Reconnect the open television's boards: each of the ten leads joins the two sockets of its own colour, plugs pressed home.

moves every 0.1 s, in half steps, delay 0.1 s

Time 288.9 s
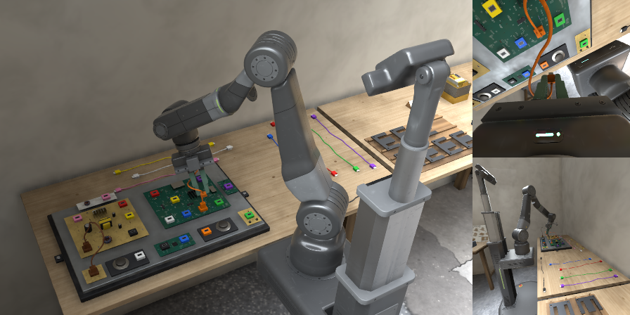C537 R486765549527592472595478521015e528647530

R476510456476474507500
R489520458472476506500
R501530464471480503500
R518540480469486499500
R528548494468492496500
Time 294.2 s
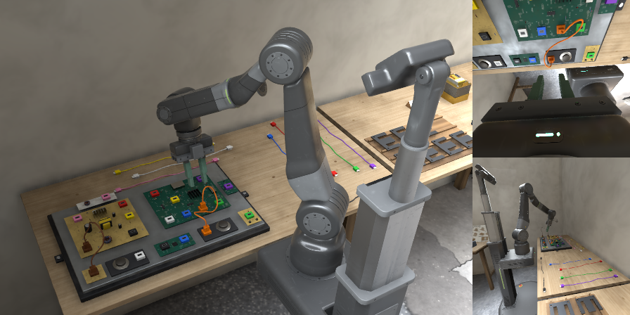C537 R483754551515595471587501549030e538644528

R533460554501510519500
R545486574500516521500
R551502586500518521500
R553514592500518521500
R555520593503516520500
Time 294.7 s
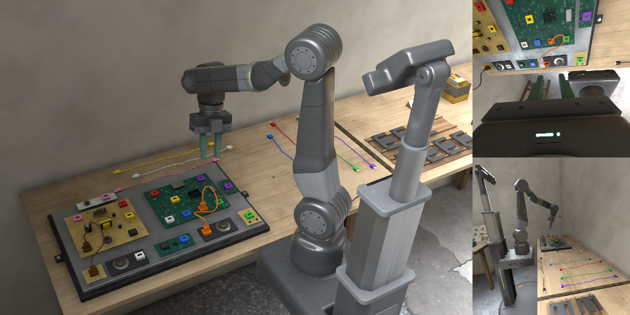C537 R493745567496596471591515540030e551641527

R553522592506516519500
R553524592507516517500
R555526593509514516500
R554526594512512516500
R553524592513512514500
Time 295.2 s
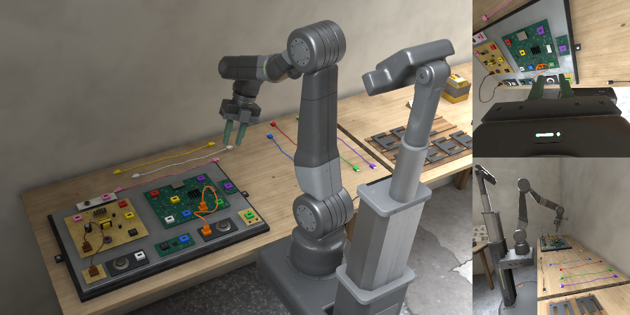C537 R507751592475594477591531527030e553642536

R553524592514510512500
R553526592517508511500
R553528592519508510500
R553526592520506509500
R553524592521504507500
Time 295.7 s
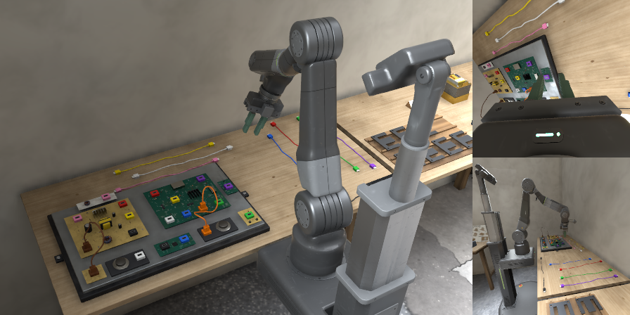C537 R522758618462592493589538524030e554645550

R553526592521504507500
R551526591522504505500
R552526589526502502500
R552524589526500502500
R553524592525500500500
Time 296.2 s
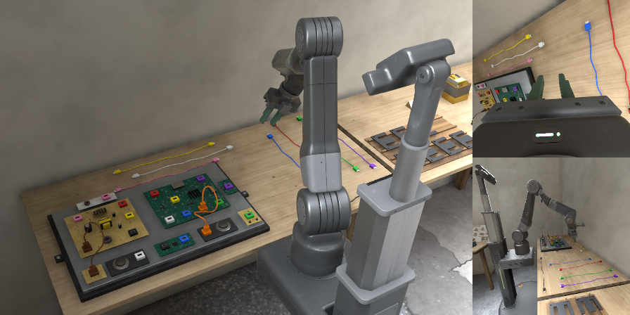C537 R536765644457589513588538529030e559651565

R553524592526500498500
R552524589527498496500
R552522589528498494500
R551524591528498494500
R551524591527496492500
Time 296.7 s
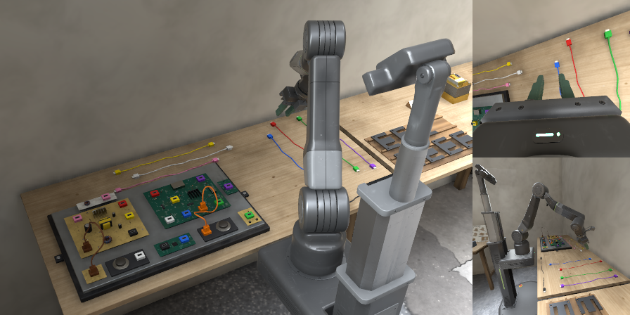C537 R551772669458585533588528538030e564660580

R552528589525496491500
R551530586526498489500
R548538584526498489500
R545544581524496488500
R538552565519496490500
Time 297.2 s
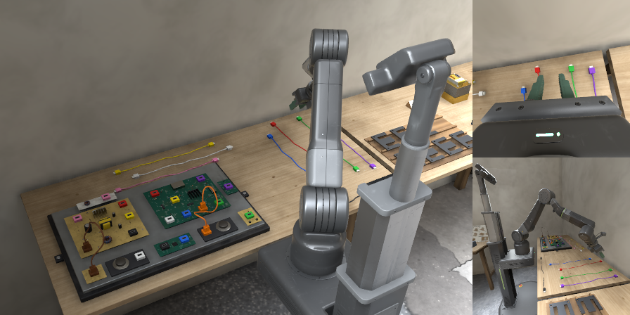C537 R565781694464578551588510546030e571673595

R526556548514498491500
R514550528
R504536509
R500518500501500498500
hold
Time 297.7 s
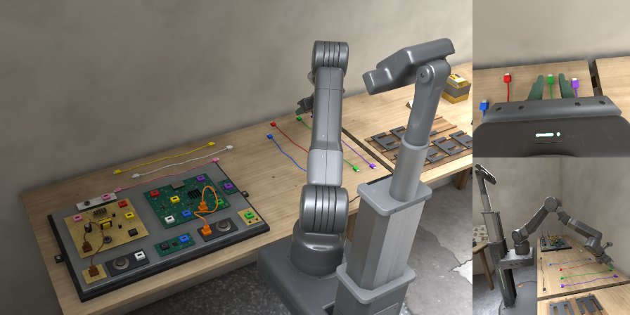C537 R572795706467574558587500549030e574686606

hold
hold
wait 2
R497496496
hold
hold
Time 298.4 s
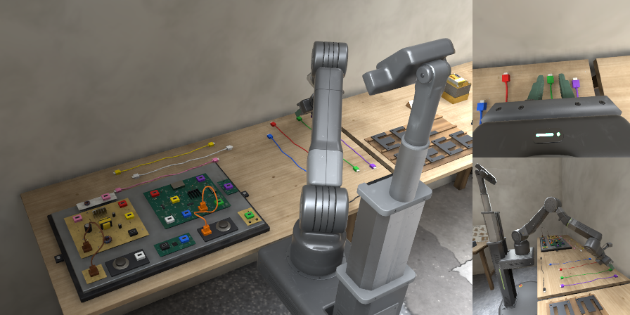C537 R572795706468574558587500549030e574686606

hold
R496512498
R494524499
R494526499
R496520498
R499512497
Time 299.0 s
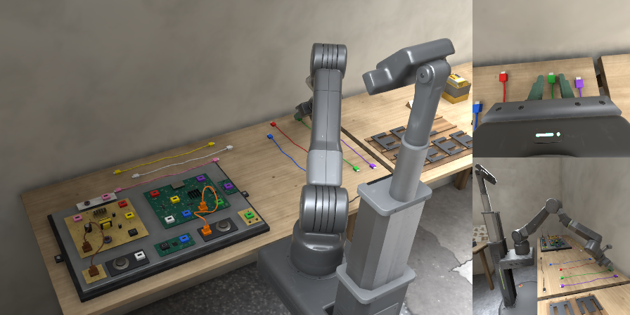C537 R571800706468574558587500549030e574689608

hold
hold
R499496497500500500470
hold
hold
hold
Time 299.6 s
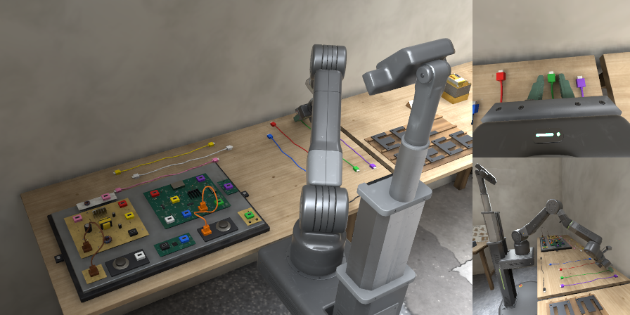C537 R571801706468575558587500549024e574690608

hold
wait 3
R499480497
R497460496500498500500
R495436493502492496500
R493418487502488492500
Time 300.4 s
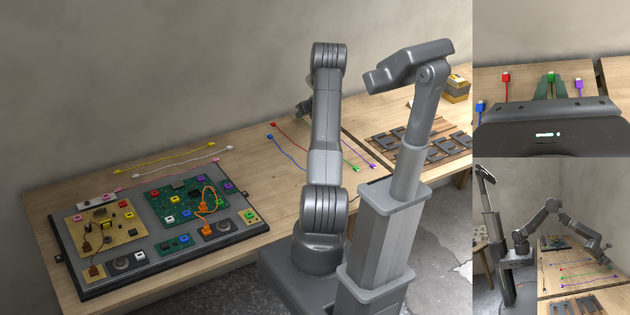C537 R570796706467575558587500550015e573687607

R489404483502482488500
R484398478503478486500
R482396474504474484500
R478396473502474483500
R476398469502476483500
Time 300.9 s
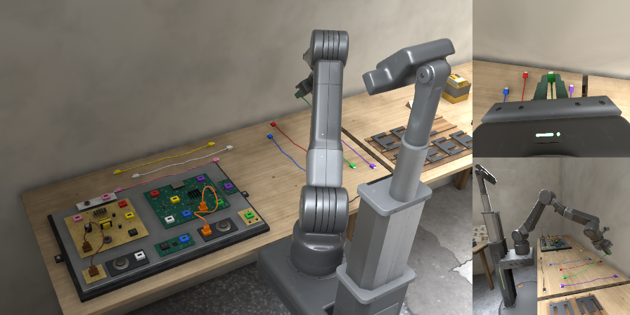C537 R567770701466577554574487566015e570673595

R475400466503476481500
R473402461503476481500
R470404459501476480500
R467406455502476479500
R462410452502476479500
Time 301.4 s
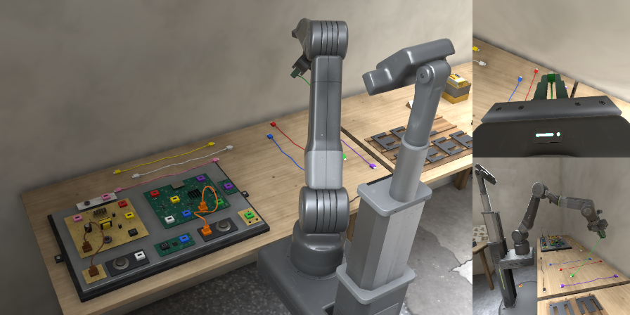C537 R559743691469582548554474580015e566659579

R458416446500476479500
R455422440500476479500
R449430434498474478500
R446440428496474478500
R441454423494474477500
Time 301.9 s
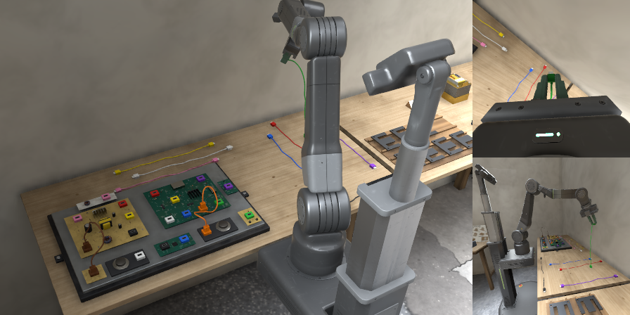C537 R547722675476588541528466590015e560650562

R439466420493474476500
R439478420493472476500
R440488421490472476500
R443496424490474476500
R444502427490474476500
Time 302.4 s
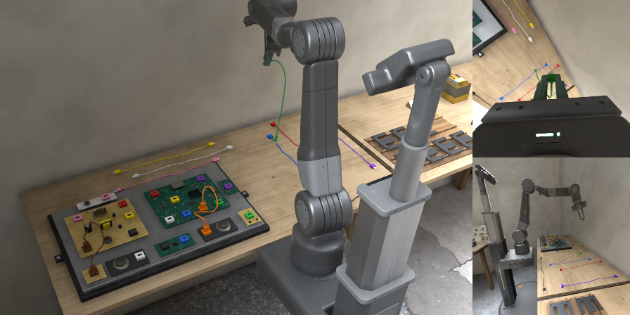C537 R531715654488595530496470595015e555645548

R447510429488474476500
R450514432488474476500
R454522437489476474500
R457530441489476474500
R461536445487478473500
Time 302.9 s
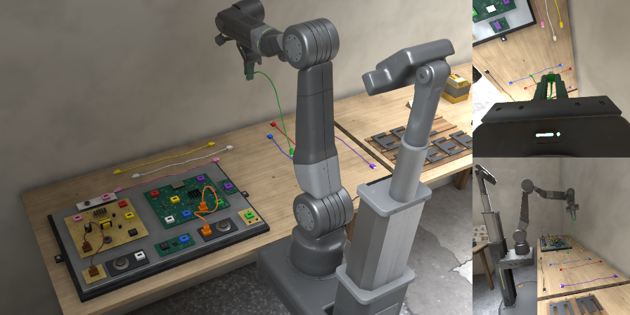C537 R517720636506598519468483593015e550644542

R467540446486484475500
R470544446485500481500
R474544443483516489500
R478536448487528495500
R483530450489534499500
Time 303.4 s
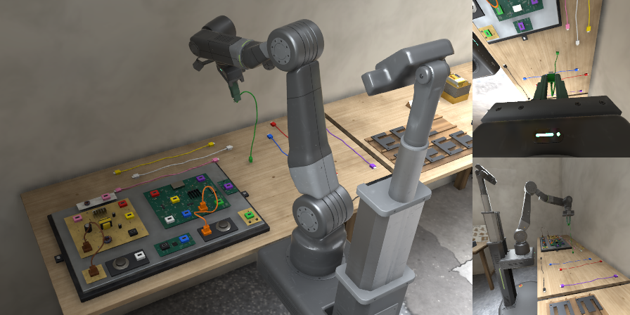C537 R508731622523597506465502594015e542646544

R488524450489536499500
R488518450491538500500
R487516448491538500500
R488514446490536497500
R491512445489536494500
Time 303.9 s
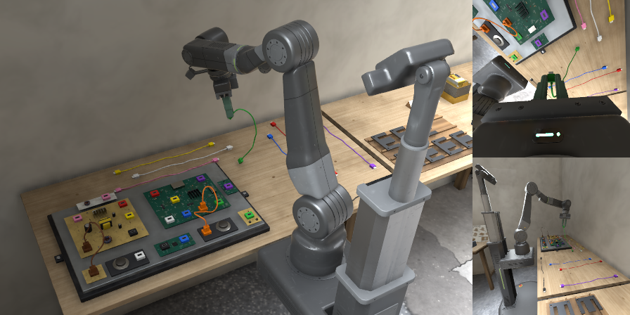C537 R504737608523597489500511599015e539646544

R491512445490536493500
R491512445491534491500
R491512445490534490500
R491512445490534488500
R491512445490532485500
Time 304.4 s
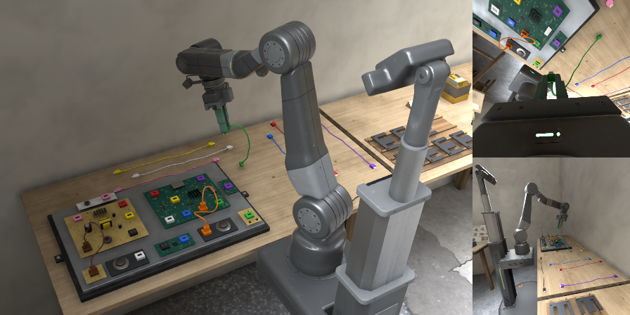C537 R501741593525593473533518592015e538646543

R490514447491532484500
R491518450489532483500
R492522455490530481500
R493524458491528479500
R494530465490528476500
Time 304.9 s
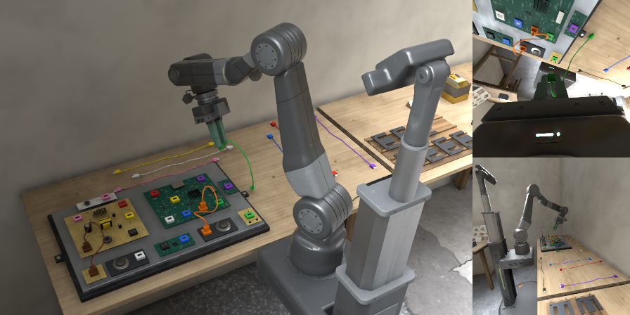C537 R498746580530585457562517577015e533648544

R496532473490526476500
R497536480490526476500
R500538484490526476500
R499542488490524476500
R498546490492522477500
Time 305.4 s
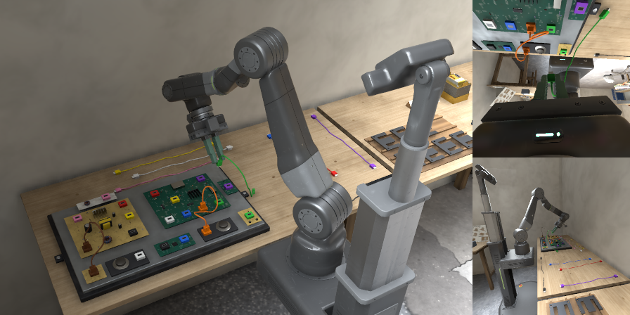C537 R497756574535573441582507557015e523654551

R498564490494516486500
R500580491498508492500
R501580494
R502568496
R501550498
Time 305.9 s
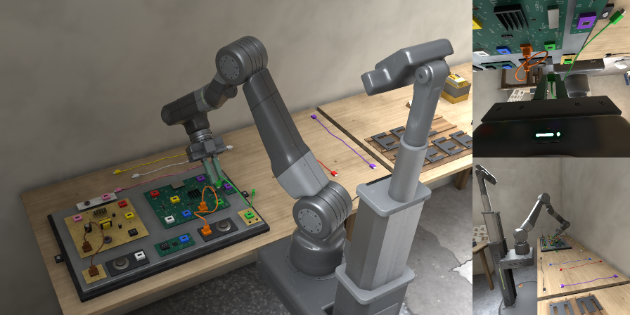C537 R496775572537566435587500549015e512665561

R500532500
R503516499
R503504499
hold
hold
